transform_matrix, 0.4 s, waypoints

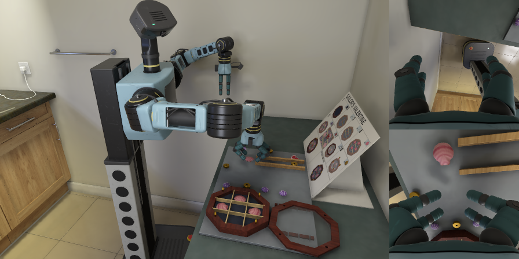R 432 -52 59, 1 5 -100, 97 -25 0, 38, tips 19 -27 111, 19 27 111, -19 26 111, -19 -27 111. L 322 360 221, 0 0 -100, 0 -100 0, 112, tips 19 66 131, 19 -66 131, -19 -66 131, -19 66 131. Base. Camera 330 -999 662, -11 89 -44, 99 11 -4
right matrix: 0.247 0.969 0.009 0.432 0.968 -0.247 0.048 -0.052 0.049 -0.004 -0.999 0.059; gripper: 0.038; thumb: 0.019 -0.027 0.111; index: 0.019 0.027 0.111; middle: -0.019 0.026 0.111; ring: -0.019 -0.027 0.111
left matrix: 1.000 0.000 0.000 0.322 0.000 -1.000 0.003 0.360 0.000 -0.003 -1.000 0.221; gripper: 0.112; thumb: 0.019 0.066 0.131; index: 0.019 -0.066 0.131; middle: -0.019 -0.066 0.131; ring: -0.019 0.066 0.131
base: 0.000 0.000 0.000

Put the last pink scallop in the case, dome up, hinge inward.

right matrix: -0.547 0.837 -0.007 0.419 0.837 0.547 0.002 0.032 0.006 -0.005 -1.000 0.039; middle: -0.019 0.027 0.111
left matrix: 1.000 0.000 0.000 0.322 0.000 -1.000 0.002 0.360 0.000 -0.002 -1.000 0.221; index: 0.019 -0.066 0.132
